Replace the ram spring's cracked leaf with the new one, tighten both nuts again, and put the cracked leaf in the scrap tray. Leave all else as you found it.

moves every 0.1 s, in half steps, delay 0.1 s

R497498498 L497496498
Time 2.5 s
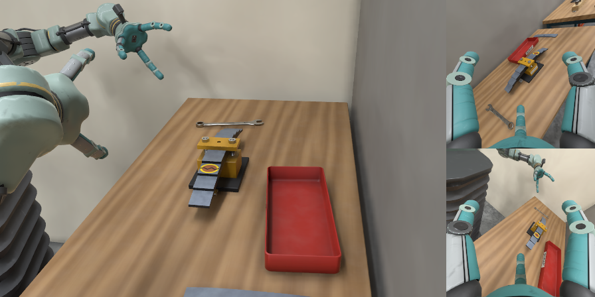C526 R443556391483530594598500518142t500418647i571541647m429541647e406585313 L448571534561528425425488435142t500582647i571459647m429459647e345571567

B502503498
B506511491
R499498502 B512523482
B518534473
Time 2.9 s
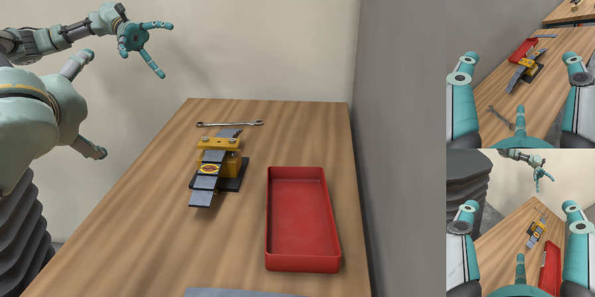C526 R443556391484530594599500516142t500418647i571541647m429541647e406585314 L451570534559528425424488436142t500582647i571459647m429459647e347571569

L503506514 B524543466
B529550461
B532555457
B533557455
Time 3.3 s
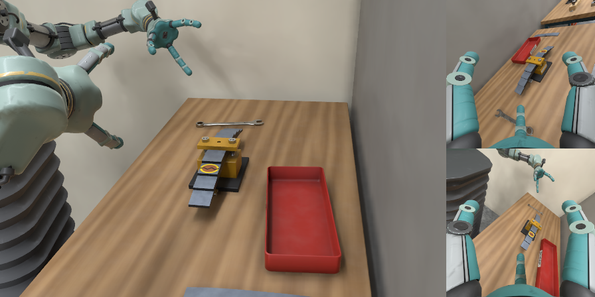C526 R448556402494530595600500506142t500418647i571541647m429541647e403585326 L471571543551528419418488444142t500582647i571459647m429459647e368571585

B532557454
B531554457
B528549461
B524543466
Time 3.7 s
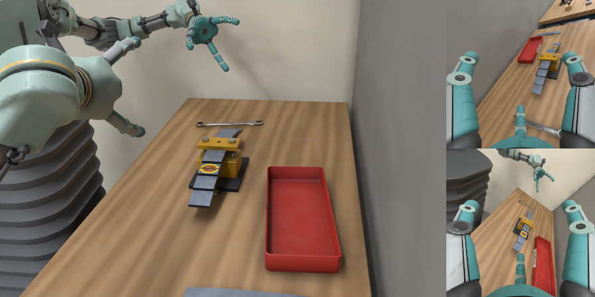C526 R455556413506531595600500493142t500418647i571541647m429541647e400585344 L496571550540528413412487455142t500582647i571459647m429459647e400571605

B519534473
B513523482
B506511491
hold
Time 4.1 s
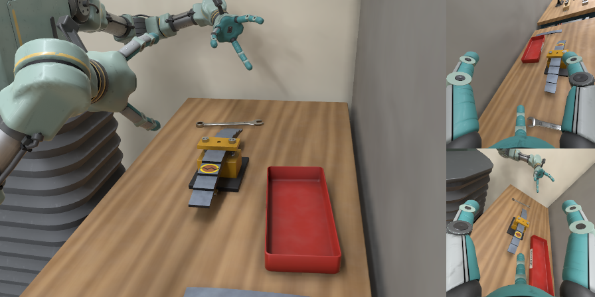C526 R460556419513531594599501486142t500418647i571541647m429541647e400585354 L511571553534528410409487461142t500582647i571459647m429459647e421571615

hold
hold
hold
hold
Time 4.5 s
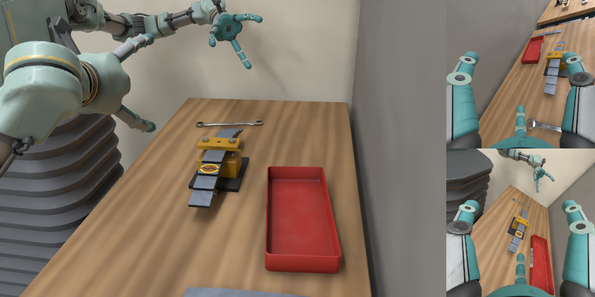C526 R459556417513530594599500486142t500418647i571541647m429541647e399585355 L509570551534528410409488461142t500582647i571459647m429459647e422571616

hold
hold
hold
hold
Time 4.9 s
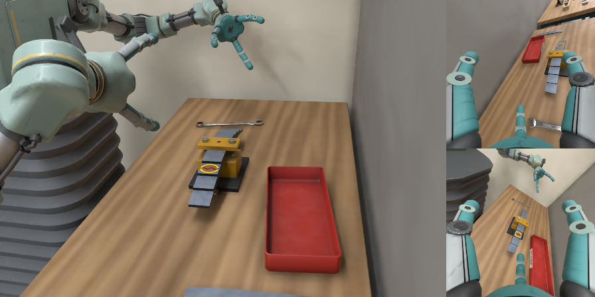C526 R460556418513530594599500486142t500418647i571541647m429541647e400585355 L510571552534528410409487461142t500582647i571459647m429459647e422571616

hold
hold
hold
hold
hold
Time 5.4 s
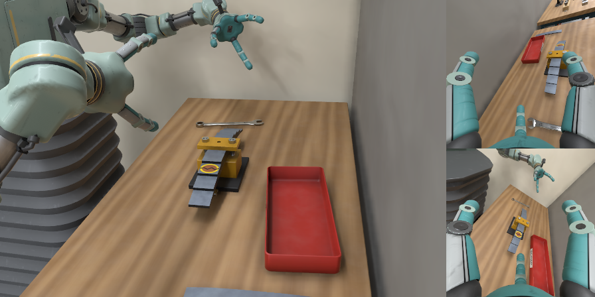C526 R460556418513530594599500486142t500418647i571541647m429541647e400585355 L510571552534528410409488461142t500582647i571459647m429459647e422571616

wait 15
R497494501t500502500i499499500m501499500
R497492501t500510500i492495500m508495500
Rt500512500i490494500m510494500
R497496498t500510500i491495500m509495500
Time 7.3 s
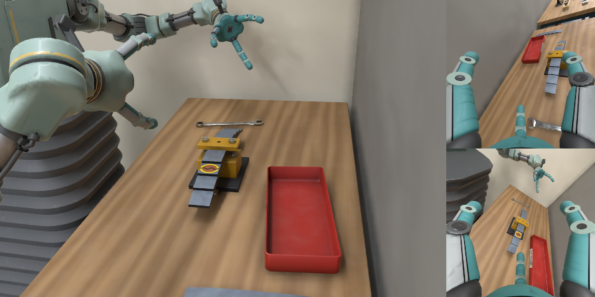C526 R460556418513530594599500486135t500425647i566538647m434538647e400585355 L510571552534528410409488461142t500582647i571459647m429459647e422571616

Rt500507499i491495499m509495499
Rt500506500i491495500m509495500
Rt500505500i491495500m509495500
Rt500506500i490494500m510494500
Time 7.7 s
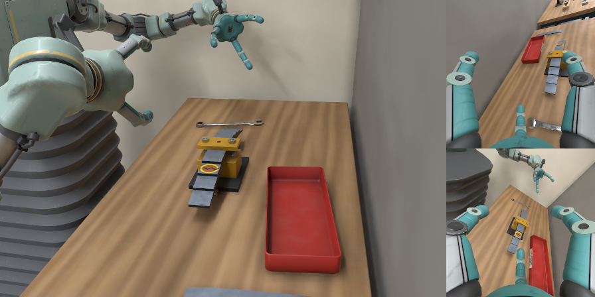C526 R460555418513530594599500486111t500435647i554531647m446531647e400585355 L510571552534528410409488461142t500582647i571459647m429459647e422571616

Rt500507500i490494500m510494500
R496496499t500508500i490494500m510494500
Rt500508500i490494498m510494498
Rt500508500i490494494m510494494
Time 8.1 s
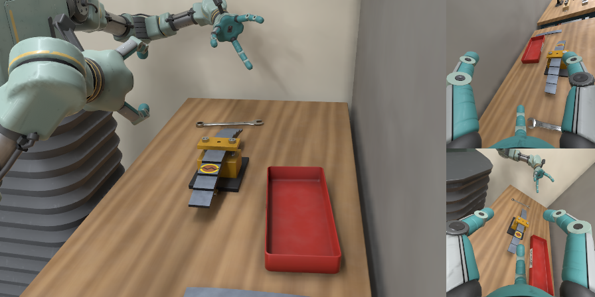C526 R459555418513530594599500486087t500443647i543524647m457524647e400585355 L510571552534528410409488461142t500582647i571459647m429459647e422571616

Rt500508500i490494490m510494490
Rt500508500i489494488m511494488
Rt500512494i490494491m510494491
Rt500512491i490495495m510495495
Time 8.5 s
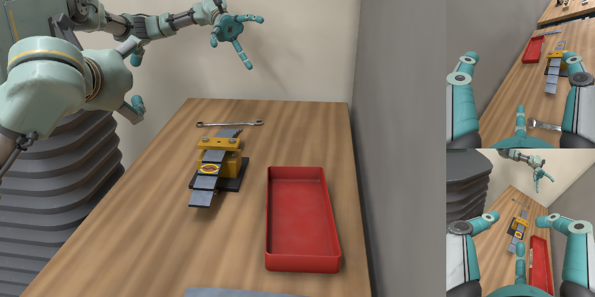C526 R459555418513530594599500486059t500453647i529516635m471516635e400585355 L510571552534528410409488461142t500582647i571459647m429459647e422571616

Rt500512488i491495498m509495498
Rt500512491i495497500m505497500
Rt500509494i497498500m503498500
Rt500507498
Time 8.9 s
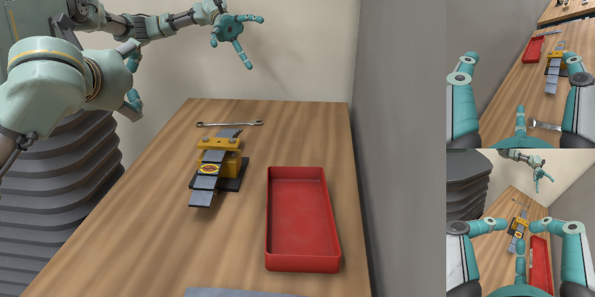C526 R459555418513530594599500486035t500470634i520511633m480511633e400585355 L510571552534528410409488461142t500582647i571459647m429459647e422571616

Rt500505499
R497498501t500505500
R499500504498500503500
R502500511497500505500t500504499i497498498m503498498
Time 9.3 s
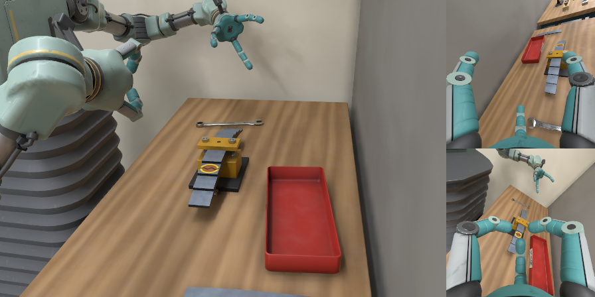C526 R459555418513530594599500486029t500477632i519511633m481511633e400585355 L510571552534528410409488461142t500582647i571459647m429459647e422571616

R508502517495500508500t500501500i499500500m501500500
R510502521492502509500t500501499i497499499m503499499e521484497
R512504525490502512500t500500501i501501501m499501501e522478495
R514506530488504514500e525474495
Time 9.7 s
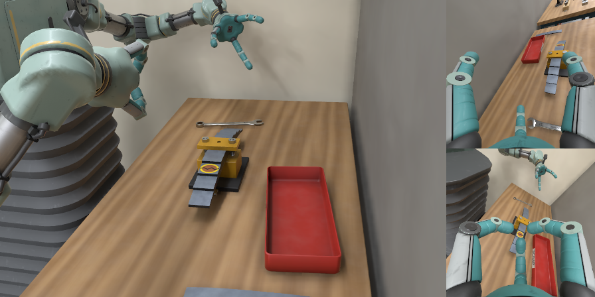C526 R461556421512535593599505486025t500479632i517510632m483510632e403583355 L510571552534528410409488461142t500582647i571459647m429459647e422571616

R516508534487504516500e530472498
R516512537486504517500e533470497
R518512538482506520500e537464498
R518516538480508520500e537462498
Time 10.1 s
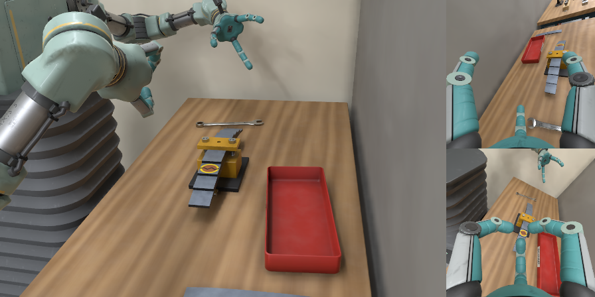C526 R464558427510543590598514483026t500479633i518511632m482511632e408578354 L510571552534528410409488461142t500582647i571459647m429459647e422571616

R518516538478512519500e537456498
R516522537477514521500e537452498
R518524535475516520500e537446498
R517526533474518521500e537442498
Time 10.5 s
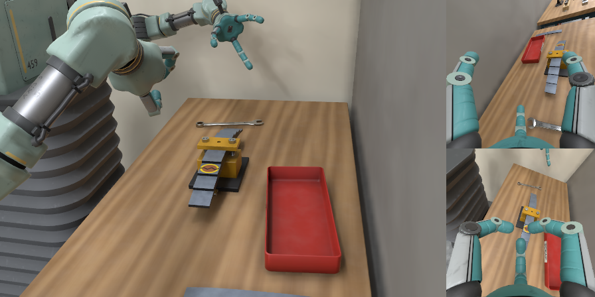C526 R468563434509557582594523474027t500479633i518511632m482511632e414571354 L510571552534528410409488461142t500582647i571459647m429459647e422571616

R516528527472520520500e536440500
R515532521471522519500e531436496
R515534514472526517500e531432501
R516534505471528515500e526428500
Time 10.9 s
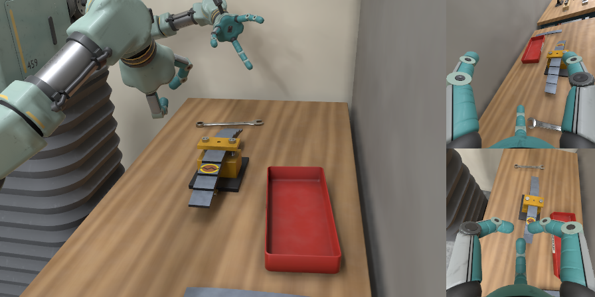C526 R471569439510571570586529458027t500479633i518511632m482511632e420560353 L510571552534528410409488461142t500582647i571459647m429459647e422571616

R516534498470530514500e523428501
R514536490471532512500e517424499
R513536480472536510500e511426498
R514534471472538506500e507422497
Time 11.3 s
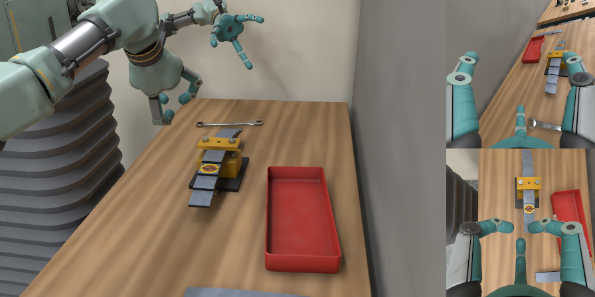C526 R475576438515583553574526438027t500479633i518511632m482511632e424547353 L510571552534528410409488461142t500582647i571459647m429459647e422571616

R512530463472538506500e504426501
R512526456475540502500e501420503
R509526446477540502500e493426500
R506524439478542500500e488430500
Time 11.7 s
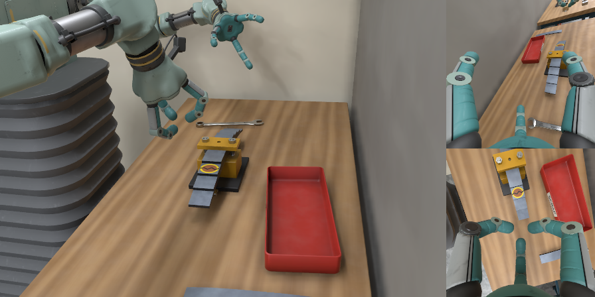C526 R478582431523591534555516418027t500479633i518511632m482511632e425534353 L510571552534528410409488461142t500582647i571459647m429459647e422570616

R505518434479540499500e486434500
R505512429481540497500e487432506
R504510428483540496500e482436502
R500506426486540496500e479440503
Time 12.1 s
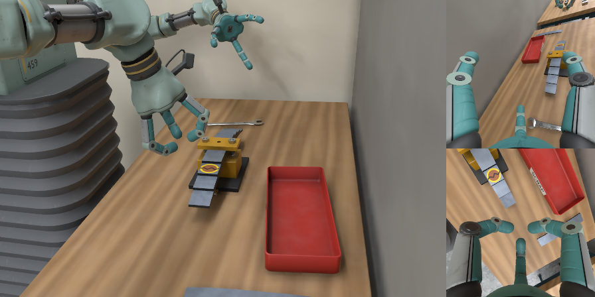C526 R480586419530594516533505406027t500479633i518511632m482511632e422521353 L510571552534528410409488461142t500582647i571459647m429459647e422571616

R498504427487538494500e477444502
R495500427488536492500e476448504
R491498430490534493500e476452504
R490496434492532495500e476458504
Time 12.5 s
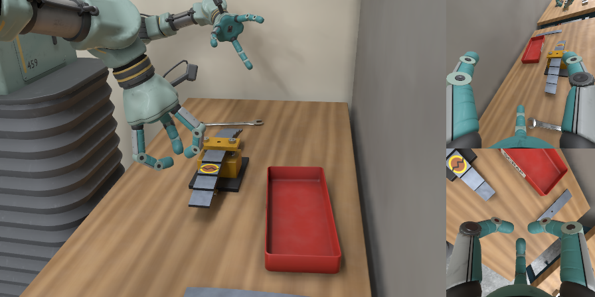C526 R480587406536593501511497401027t500479633i518511632m482511632e417511353 L510571552534528410409488461142t500582647i571459647m429459647e422571616

R489494436493530493500e476462504
R491494441494526494500e479466503
R489494447494524494500e480470501
R489494455496520495500e483474503
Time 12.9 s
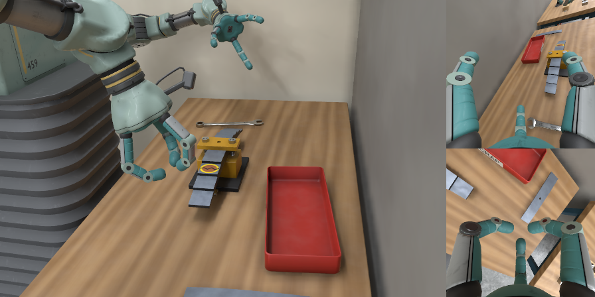C526 R479586395538592491493493400027t500479633i518511632m482511632e412504353 L510571552534528410409488461142t500582647i571459647m429459647e422571616

R487494461496518495500e484480502
R489494466498516496500e486482503
R490494475498512496500e491484503
R493496481499508497500e495488504
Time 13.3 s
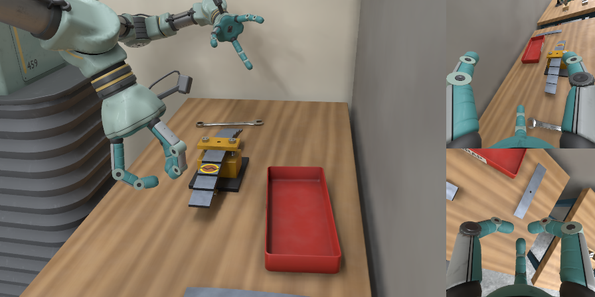C526 R477585388540591485481492402027t500479633i518511632m482511632e409500353 L510571552534528410409488461142t500582647i571459647m429459647e422571616

R495496490
hold
R498498496500502500500
R497498498
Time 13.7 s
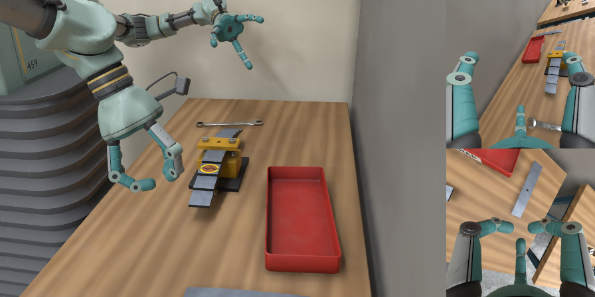C526 R477585386540590484479492403027t500479633i518511632m482511632e407498353 L510571552534528410409488461142t500582647i571459647m429459647e422571616

hold
hold
L496494499t500496500i496502500m504502500
L496492499t500488500i489506500m511506500
Lt500488500i490506500m510506500
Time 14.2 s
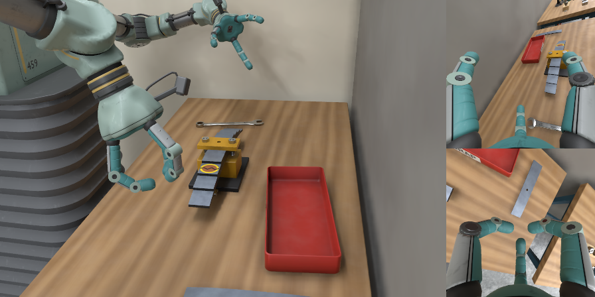C526 R477585386540590483478492403027t500479633i518511632m482511632e407498353 L510571552534528410409488461142t500581647i570460647m430459647e422571616

L497494498t500490500i491506500m509506500
Lt500494500i491506500m509506500
Lt500495500i490506500m510506500
Lt500495500i490505500m510505500
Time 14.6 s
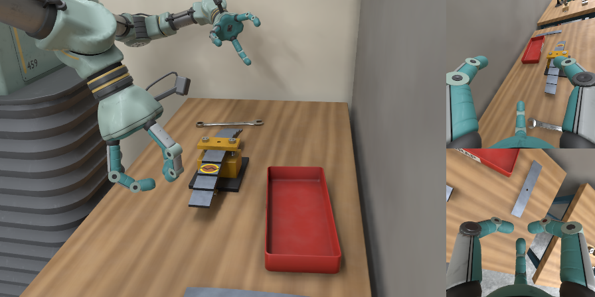C526 R477585386540590483478492403027t500479633i518511632m482511632e407498353 L510570552534528410409488461117t500567647i557467647m443467647e422571616

Lt500494500i490505500m510505500
Lt500493500i490505500m510505500
L496496499t500492500i490506500m510506500
L494494498t500491500i490506496m510506496
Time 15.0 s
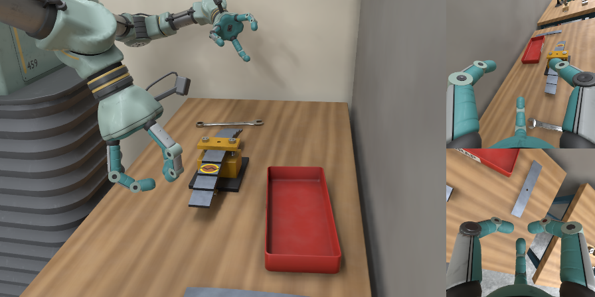C526 R477585386540590483478492403027t500479633i518511632m482511632e407498353 L510570552534528410409488461094t500560647i545474647m455474647e422571616

Lt500491500i490506492m510506492
Lt500491500i489506488m511506488
Lt500490497i490506489m510506489
Lt500488492i496503494m504503494
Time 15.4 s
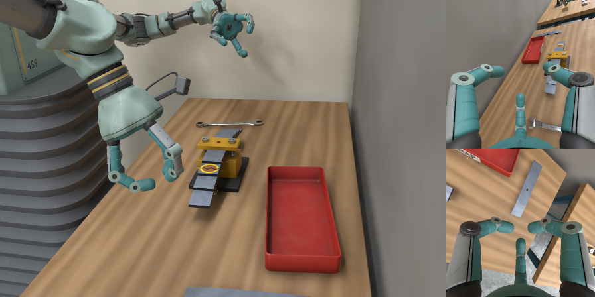C526 R477585386540590483478492403027t500479633i518511632m482511632e407498353 L510570552534528410409488461066t500549647i532482639m468482639e422570616

Lt500488489i497502497m503502497
Lt500488489i497501499m503501499
Lt500491495i497502498m503502498
Lt500495501i490506495m510506495
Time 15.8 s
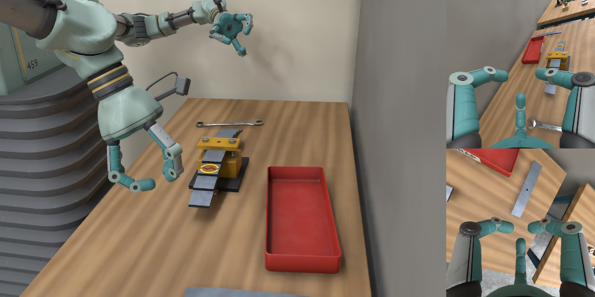C526 R477585386540590483478492403027t500479633i518511632m482511632e407498353 L510570552534528410409488461047t500534636i526485633m474485633e422570616

Lt500504503i499500500m501500500
Lt500501497
L496498495t500499496
L497500491502502501500t500496497
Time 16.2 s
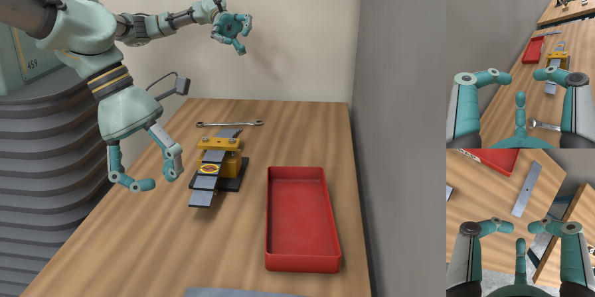C526 R477585386540590483478492403027t500479633i518511632m482511632e407498353 L510570552534528410409488461040t500532636i522487631m478487631e422570616

L496504481503504502500t500497498i494504497m506504497
L498506475503506502500t500499500i501500500m499500500
L495510468505506503500
L495512461507508504500
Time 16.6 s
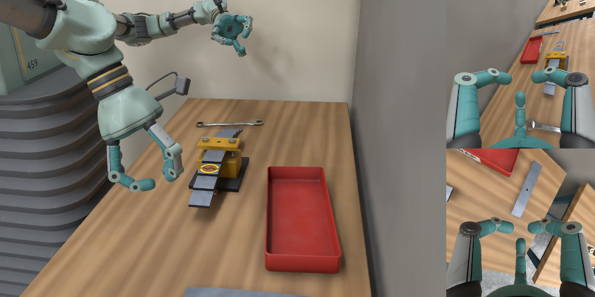C526 R477585386540590483478492403027t500479633i518511632m482511632e407498353 L509571549532529410408487463035t500528632i521488631m479488631e423570616

L493514455509510504500m498499501
L492514450509510504500
L491516444511512502500
L490516439512512503500
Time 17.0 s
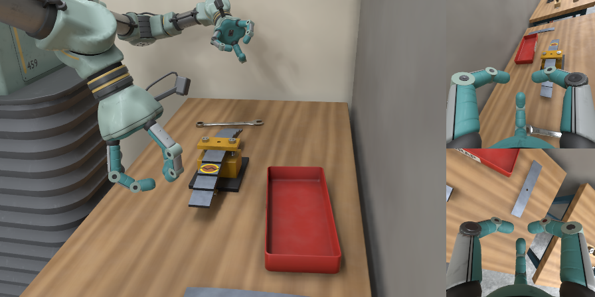C526 R477585386540590483478492403027t500479633i518511632m482511632e407498353 L509574542526534410406486468040t500528633i524486632m476486632e427570614

L489516436515514503500
L489518433517514504500e547496478
L485518431519516503500e550490478
L484518432521516501500e550484478
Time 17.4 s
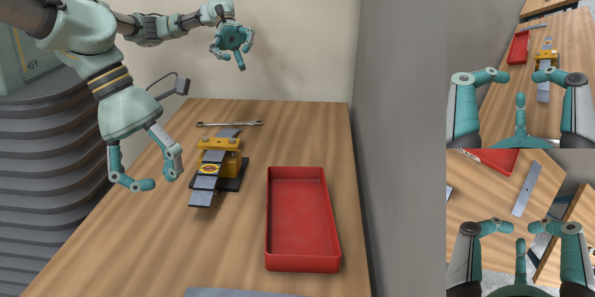C526 R477585386540590483478492403027t500479633i518511632m482511632e407498353 L507578531518542411404487474040t500528633i524486632m476486632e434570611

L482518433523516501500e551482476
L482518436524514499500e551478476
L480518439527514496500e552476475
L481516445528514494500e552468475
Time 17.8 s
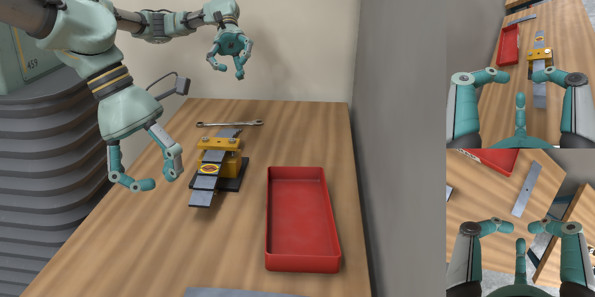C526 R477585386540590483478492403027t500479633i518511632m482511632e407498353 L505582519509554417402489482040t500528633i524486632m476486632e443567607

L481516452530514494500e552462475
L482516457532512492500e552452475
L484516466533512490500e551448473
L486514474534510489500e544450476
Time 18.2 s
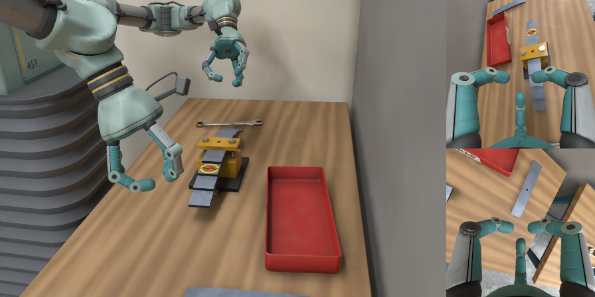C526 R477585386540590483478492403027t500479633i518511632m482511632e407498353 L502586510505568427401495489040t500528633i524486632m476486632e452560603

L488512485535508487500e541442477
L491512492535506487500e536442478
L494508501534504484500e531434482
L497506508533502483500e526434481
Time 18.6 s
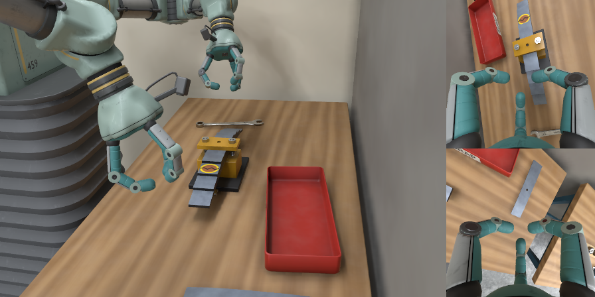C526 R477585386540590483478492403027t500479633i518511632m482511632e407498353 L500589507507582443400504494040t500528633i524486632m476486632e458550600

L501506517533500483500e521434485
Re503500502 L504502524533500483500e517436485
L506498530531500482500e513434484
L509494534529498481500e508436488
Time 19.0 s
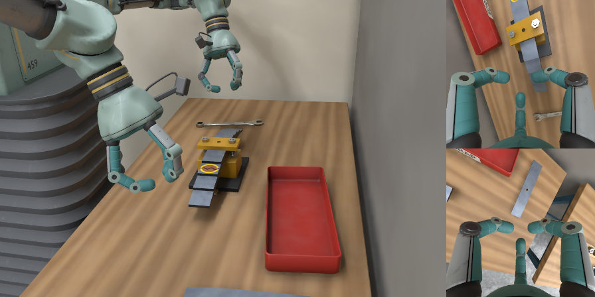C526 R477585386540590483478492403027t500479633i518511632m482511632e407498353 L501591510515590460401516497040t500528633i524486632m476486632e462538597

L509492537526496481500e503438492
L510488540525494483500e501438491
L509488542524494485500e499440490
L510486543523494484500e497446491
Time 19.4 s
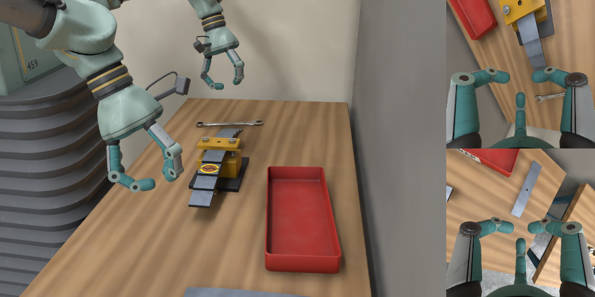C526 R477585386540590483478492403027t500479633i518511632m482511632e407498353 L503590517526593476404527499040t500528633i524486632m476486632e462527596

L509484542520494484500e493452496
L507484540517494485500e491460499
L506484538515494488500e492462497
L506484535514496490500e492462495
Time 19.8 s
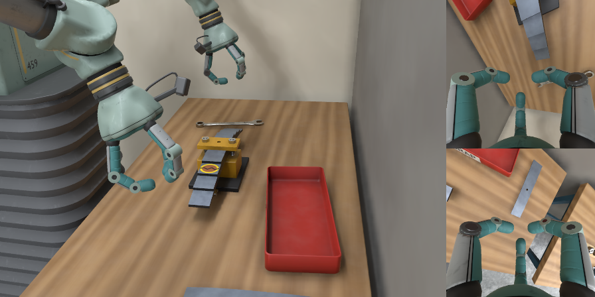C526 R477585385540590483478492403027t500479633i518511632m482511632e407498353 L505588525536593489407536499040t500528633i524486632m476486632e461518596

L505486529511496490500e492470497
L502488525510496492500e494478498
L501490520506496494500e495480497
L500492514505498496500e498486496
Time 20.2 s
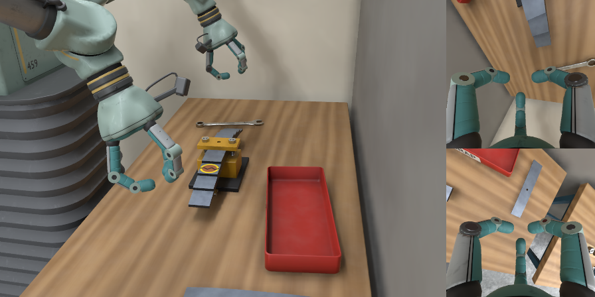C526 R477585386540590483478492403027t500479633i518511632m482511632e407498353 L507586530542591496409542499040t500528633i524486632m476486632e459513596

L500494507
L498496503
hold
hold
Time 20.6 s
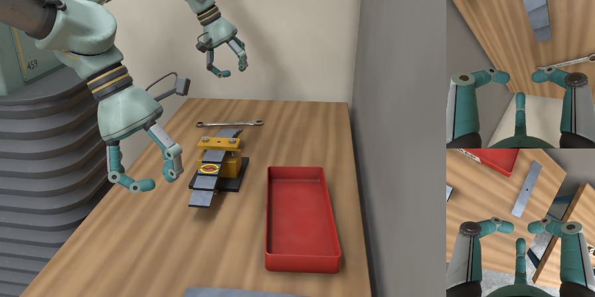C526 R477585386540590483478492403027t500479633i518511632m482511632e407498353 L507585532543590499410543500040t500528633i524486632m476486632e458511596

hold
R497494501 L496498502
R499478502e496502495 L488508511501500506500e499516509
R499464509e494504494 L475522524501500513500e492532519
R502468537502500504500e519508503 L458542539501500520500e484544532
R505484573503500509500e556514520 L444558552501500527500e475556541
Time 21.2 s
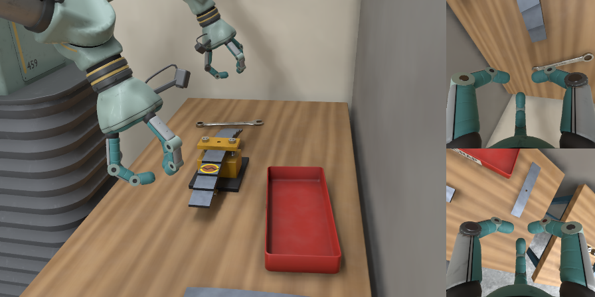C526 R477581386540590484478492403027t500479633i518511632m482511632e406498353 L505587535539592499408539500040t500528633i524486632m476486632e457513598

R510502605505500515500e589526532 L435568563501500532500
R512514620506500516500e605528547 L434574569500500536500e463560543
R513520626508500517500e609520564 L431576569500500536500e462556540
R513520626508500517500 L429574568502498537500e462550537
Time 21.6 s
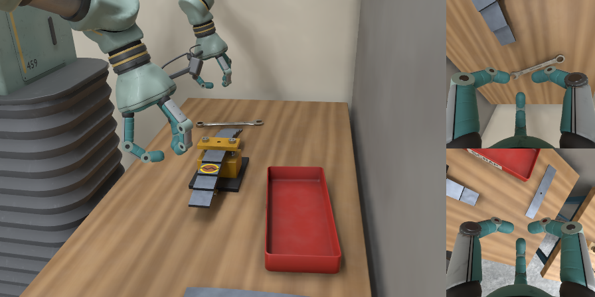C526 R478582404532594486479493403027t500479633i518511632m482511632e419501357 L493600546520598500402520500040t500528633i524486632m476486632e452523605

R512518627508500517500 L427574567502498537500
R511520626508500517500 L432574563500500536500
R512518625508500517500 L446570550500500529500e483538515
R512520625508498517500 L462564533500500519500
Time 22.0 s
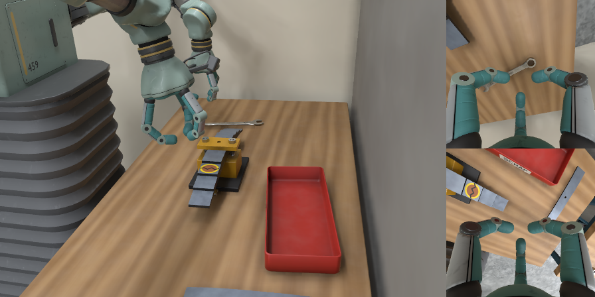C526 R481586427521597490479495402027t500479633i518511632m482511632e436503372 L480614557498600500400498500040t500528633i524486632m476486632e444531612

R513520623509498515500 L480550516501500510500
R511524622509500515500 L490536505
R511522622509500515500 L496518499
R511520622508500517500
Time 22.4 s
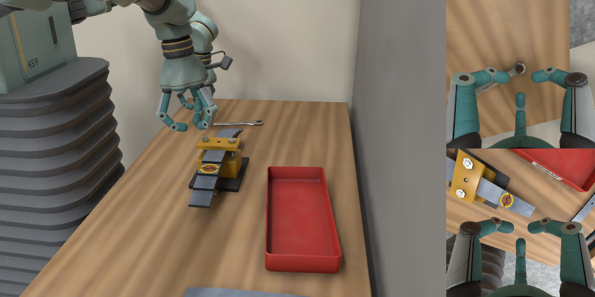C526 R483590450511599495480497402027t500479633i518511632m482511632e450506389 L477623561491600500400491500040t500528633i524486632m476486632e444536613

R509516611507500514500
R508514594507500512500
R505508565505500508500
R503506540504500505500
